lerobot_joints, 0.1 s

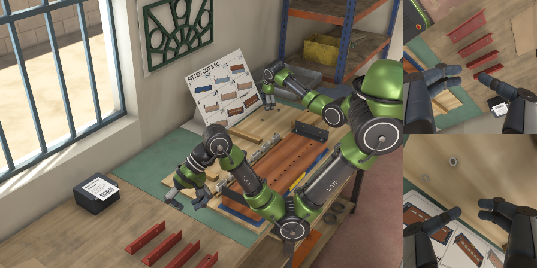R joints 11 37 71 -19 -73 -152, 719 -378 54, -1 0 -100, -77 64 1, 26, tips 0 -22 129, 12 21 131, -12 21 131. L joints 32 22 125 -17 -104 -165, 470 499 195, 6 5 -100, 55 83 8, 26, tips 0 22 129, 12 -21 130, -12 -21 130. Torso joints 543. Base. Camera -137 1187 1033, 53 -66 -54, -79 -62 -2
{"right_j1.pos": 10.9, "right_j2.pos": 37.4, "right_j3.pos": 71.0, "right_j4.pos": -18.8, "right_j5.pos": -73.3, "right_j6.pos": -151.6, "right_grip.pos": 21, "right_thumb_x.pos": 0.0, "right_thumb_y.pos": -22.3, "right_thumb_z.pos": 129.4, "right_index_x.pos": 11.5, "right_index_y.pos": 21.2, "right_index_z.pos": 130.6, "right_middle_x.pos": -11.5, "right_middle_y.pos": 20.9, "right_middle_z.pos": 130.9, "left_j1.pos": 31.8, "left_j2.pos": 21.8, "left_j3.pos": 124.9, "left_j4.pos": -16.6, "left_j5.pos": -104.2, "left_j6.pos": -165.5, "left_grip.pos": 21, "left_thumb_x.pos": 0.0, "left_thumb_y.pos": 22.2, "left_thumb_z.pos": 129.2, "left_index_x.pos": 11.5, "left_index_y.pos": -21.1, "left_index_z.pos": 130.2, "left_middle_x.pos": -11.5, "left_middle_y.pos": -20.7, "left_middle_z.pos": 130.4, "t1.pos": 542.8, "forward.pos": 0.0, "left.pos": 0.0, "turn_left.pos": 0.0}

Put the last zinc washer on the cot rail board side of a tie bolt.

{"right_j1.pos": 14.7, "right_j2.pos": 42.5, "right_j3.pos": 61.3, "right_j4.pos": -19.7, "right_j5.pos": -68.6, "right_j6.pos": -149.1, "right_grip.pos": 21, "right_thumb_x.pos": 0.0, "right_thumb_y.pos": -22.4, "right_thumb_z.pos": 129.3, "right_index_x.pos": 11.5, "right_index_y.pos": 21.3, "right_index_z.pos": 130.5, "right_middle_x.pos": -11.5, "right_middle_y.pos": 21.0, "right_middle_z.pos": 130.8, "left_j1.pos": 31.8, "left_j2.pos": 21.8, "left_j3.pos": 125.0, "left_j4.pos": -16.6, "left_j5.pos": -104.2, "left_j6.pos": -165.5, "left_grip.pos": 21, "left_thumb_x.pos": 0.0, "left_thumb_y.pos": 22.4, "left_thumb_z.pos": 129.3, "left_index_x.pos": 11.5, "left_index_y.pos": -21.3, "left_index_z.pos": 130.3, "left_middle_x.pos": -11.5, "left_middle_y.pos": -21.0, "left_middle_z.pos": 130.5, "t1.pos": 542.8, "forward.pos": 0.0, "left.pos": 0.0, "turn_left.pos": 0.0}
